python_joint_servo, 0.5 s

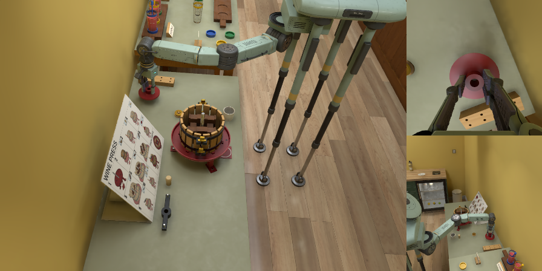R joints -48 96 94 58 82 90 -70, 854 211 66, 0 0 -100, 87 -50 0, 34. Torso joints 617. Base. Camera 615 1498 1180, -3 -67 -74, -100 -3 6
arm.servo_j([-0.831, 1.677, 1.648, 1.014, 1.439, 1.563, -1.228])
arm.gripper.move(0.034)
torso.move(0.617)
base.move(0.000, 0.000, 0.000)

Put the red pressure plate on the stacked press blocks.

arm.servo_j([-1.050, 1.785, 1.544, 1.133, 1.386, 1.687, -1.147])
arm.gripper.move(0.000)
